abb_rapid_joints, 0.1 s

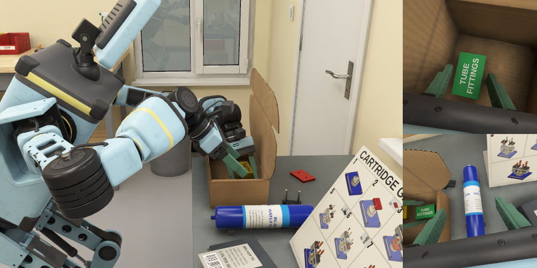R joints 137 64 -86 125 -113 76 60, 560 -272 199, 68 6 -73, 8 -100 0, 86. L joints 108 13 -72 81 -109 68 -27, 612 -66 44, 24 -49 -84, -97 -5 -24, 59. Torso joints 280. Base. Camera 442 -1139 616, 3 93 -36, 100 -3 0
T_ROB_R: MoveAbsJ [137.4,64.1,-86.2,125.3,-113.4,75.7,59.9], vmax, fine, tool0;
T_ROB_R: g_MoveTo 86.0;
T_ROB_L: MoveAbsJ [108.0,12.5,-71.8,80.9,-108.5,68.0,-27.0], vmax, fine, tool0;
T_ROB_L: g_MoveTo 59.3;
Set_torso [280.5];
Set_base [0.0,0.0,0.0];

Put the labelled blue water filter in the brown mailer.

T_ROB_R: MoveAbsJ [134.6,60.8,-87.5,121.3,-114.3,76.1,60.8], vmax, fine, tool0;
T_ROB_L: MoveAbsJ [111.0,12.8,-70.2,82.4,-106.5,71.3,-25.7], vmax, fine, tool0;
Set_base [0.0,0.2,0.0];
